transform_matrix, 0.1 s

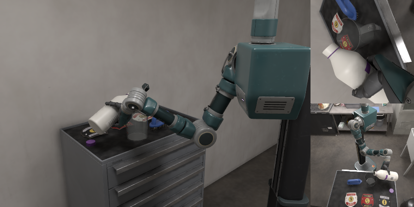R 604 -224 173, 86 -50 -7, -27 -33 -90, 77, tips 16 1 124, 20 93 125, 3 93 125, -13 94 121, -28 91 109. Camera 318 859 557, 8 -95 -30, -100 -8 -1
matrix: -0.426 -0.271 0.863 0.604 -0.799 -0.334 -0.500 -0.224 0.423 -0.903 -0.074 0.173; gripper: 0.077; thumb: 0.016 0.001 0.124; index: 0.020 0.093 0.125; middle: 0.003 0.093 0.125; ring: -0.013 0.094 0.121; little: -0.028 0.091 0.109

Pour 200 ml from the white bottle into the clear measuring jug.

matrix: -0.445 -0.225 0.867 0.606 -0.825 -0.274 -0.495 -0.222 0.348 -0.935 -0.063 0.177; gripper: 0.062; thumb: 0.016 0.037 0.121; index: 0.021 0.072 0.125; middle: 0.004 0.082 0.124; ring: -0.012 0.089 0.122; little: -0.028 0.089 0.110
